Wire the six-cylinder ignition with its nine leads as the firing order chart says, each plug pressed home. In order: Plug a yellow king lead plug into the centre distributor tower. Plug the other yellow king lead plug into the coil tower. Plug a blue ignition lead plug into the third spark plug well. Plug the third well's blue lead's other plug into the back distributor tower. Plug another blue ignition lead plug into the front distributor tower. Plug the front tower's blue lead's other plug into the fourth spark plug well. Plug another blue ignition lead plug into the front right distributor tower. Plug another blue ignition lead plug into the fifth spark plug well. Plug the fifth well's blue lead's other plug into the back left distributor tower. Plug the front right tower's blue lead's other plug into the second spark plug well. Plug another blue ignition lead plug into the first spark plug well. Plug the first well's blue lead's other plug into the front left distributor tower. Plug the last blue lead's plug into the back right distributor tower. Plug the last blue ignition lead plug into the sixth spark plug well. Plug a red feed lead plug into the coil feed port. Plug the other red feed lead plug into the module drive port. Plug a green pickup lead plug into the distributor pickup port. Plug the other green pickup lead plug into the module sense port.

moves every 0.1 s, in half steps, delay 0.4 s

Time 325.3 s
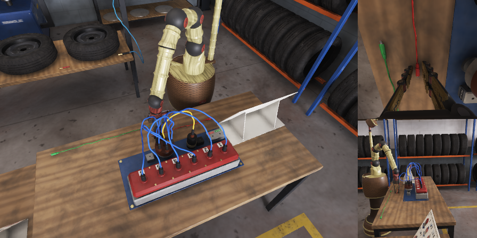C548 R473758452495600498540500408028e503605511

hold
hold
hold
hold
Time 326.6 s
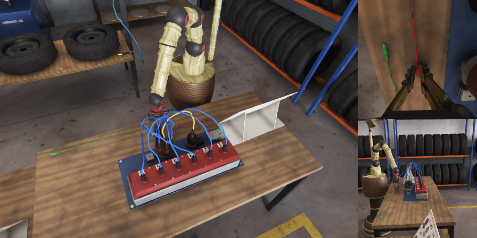C548 R475754453496600497538499407011e505601514

R579498577507538464500
R575492561504538457500
R572486544502538453500
R567482525497536453500
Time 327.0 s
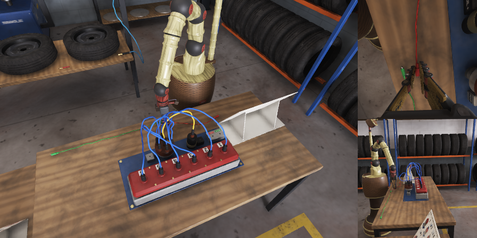C548 R489750470507600500522499402011e509594523

R566482512493536452500
R569476500490536453500
R573474490487538454500
R576472471486538455500
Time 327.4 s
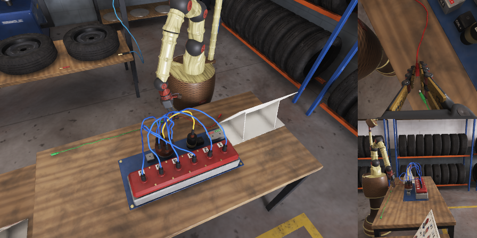C548 R504748482534594498495500400011e507593529

R573470450482538457500
R558468433478538460500
R541470426476540460500
R527472425473540461500
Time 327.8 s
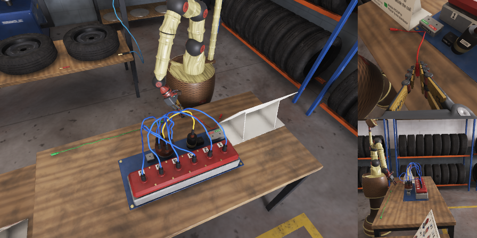C548 R519744483559579481469500405011e503595533

R520474422469540463500
R517480418467540467500
R518488417466540468500
R519502419470534473500
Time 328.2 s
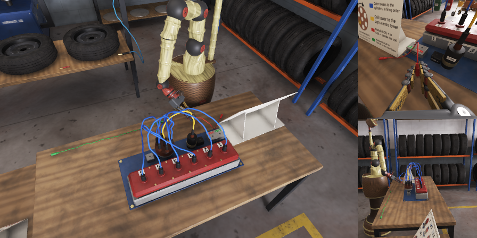C548 R531739470570556455445501416011e503602530

R521516428474528481500
R519524448483518489500
R514524471492510495500
R508514488497506498500
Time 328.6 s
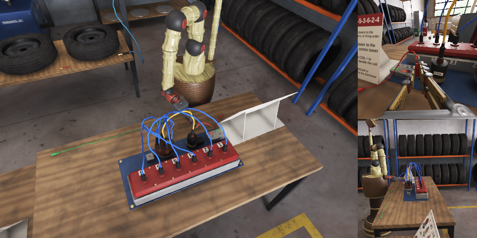C548 R535735453564527428425501434011e503614523

Re508512498
R501498503
hold
hold
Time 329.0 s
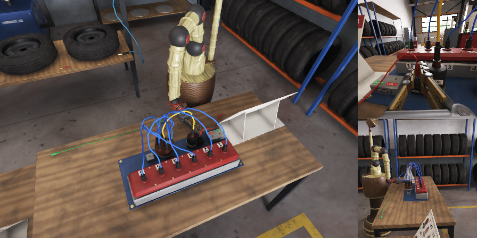C548 R539740441556512418417501444011e506628513

hold
hold
hold
R501498503
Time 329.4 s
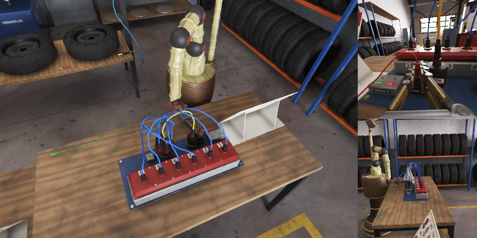C548 R539741441554512417416501445011e507629513

R501502503
R502506504
R502506504
R502506504
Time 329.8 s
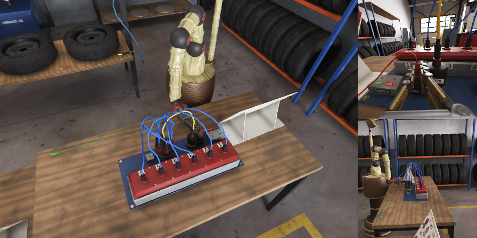C548 R539741440554512417416501445011e507629513

R502506501
R502506501
R501508503
R499508504
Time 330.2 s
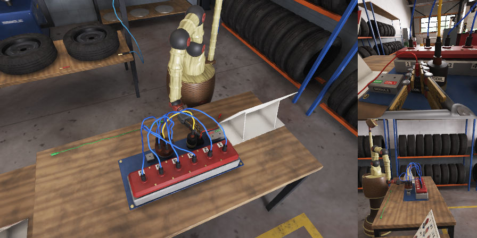C548 R540743441555512417416501445011e507631512

R501508503
R501508503
R499510502
R499512502
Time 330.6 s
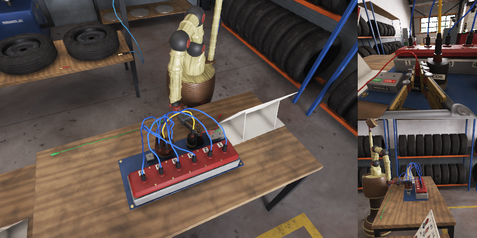C548 R540745441555512417416501445011e507633511

R499514502
R499518502
R499520502
R499518502
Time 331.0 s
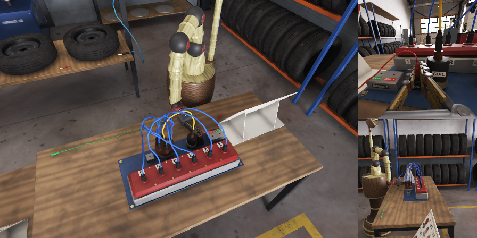C548 R540746441555511417417501445011e507635510

R499522502
R500498500502500501500
R500498500505500503500
hold
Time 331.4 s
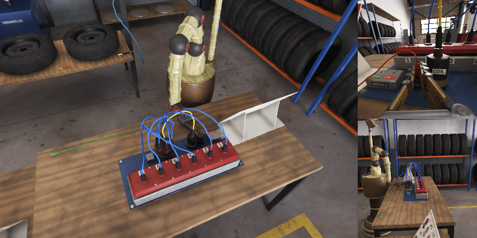C548 R540748441555509417417501445011e506637509

hold
hold
hold
R499496502503502502500
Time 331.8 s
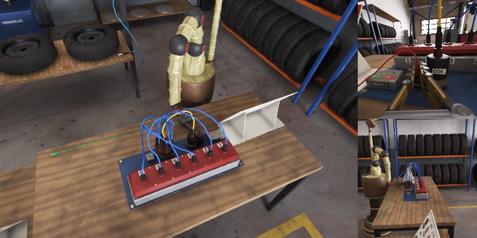C548 R540748441555510417417501444011e506637510

R499492502
hold
hold
hold
hold
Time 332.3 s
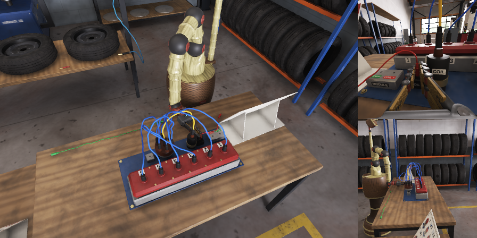C548 R540747441555511417417501445011e506636510

R499502502
R499510502
R499512502
R499510502502500501510
R499504502503502502508
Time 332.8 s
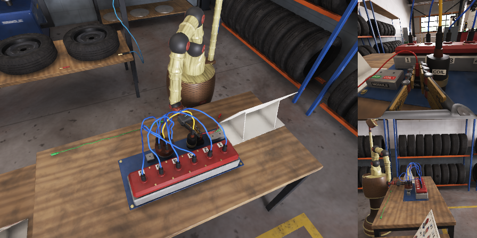C548 R540747441555512417417501445011e506635510

R499500502
hold
hold
hold
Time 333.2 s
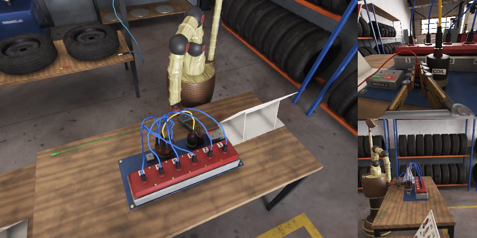C548 R540748441555510417417501444011e506637509

hold
R501498503
hold
hold
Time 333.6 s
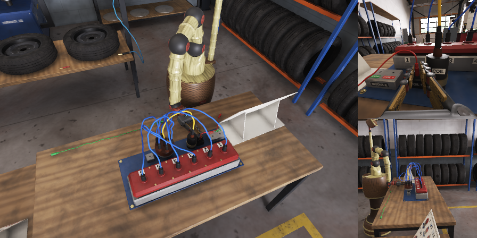C548 R540748441555511417416501445019e506636510

R490492522502498501500
R476486544502496501500
R463476571502490504500
R460466586506482506500
R467456591509468508500
R477452587512458510500
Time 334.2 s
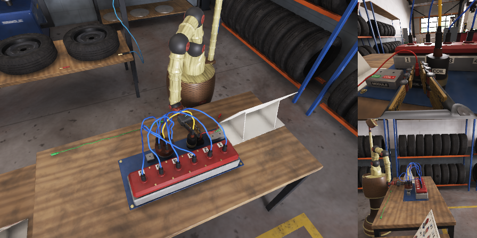C548 R539748442555512417417501445019e505636510

R489450579515448514500
R499450568514442519500
R500456555513438520500
R498464547510436521507
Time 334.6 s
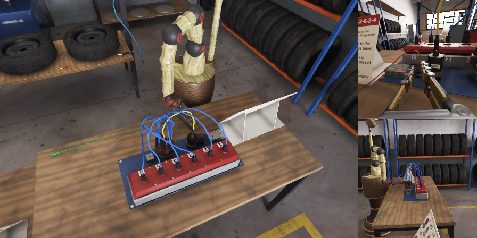C548 R532741458564517425424501435019e495626521

R494468539509436523500
R491472532506438523500
R489474528504438524500
R488478526502438523500
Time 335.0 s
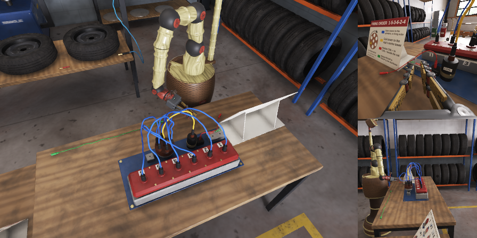C548 R530732472584531455452501412019e494611529

R486478525499438523500
R486480522496438524500
R482480520495438523500
R482482517493438522500
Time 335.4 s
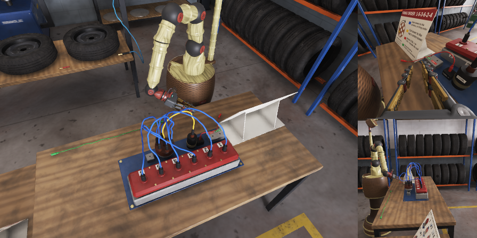C548 R528727478588547494493501400026e498604526

R480484516489438521500
R481484514487438520500
R484484513487444516500
R486486510488452511500
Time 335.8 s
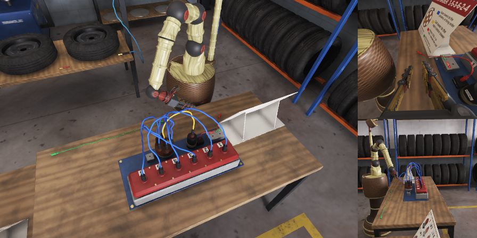C548 R525724482574561529535501406026e505601522

R488490507489462510500
R491492506493474507500
R495496504497486505500
hold
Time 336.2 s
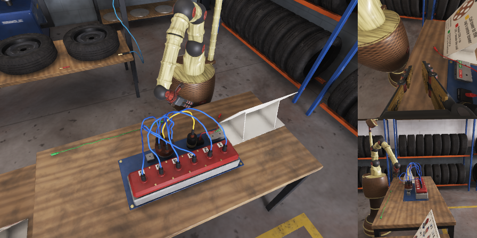C548 R521721485549572549570501429026e513597521

hold
hold
R502496504
B498495500
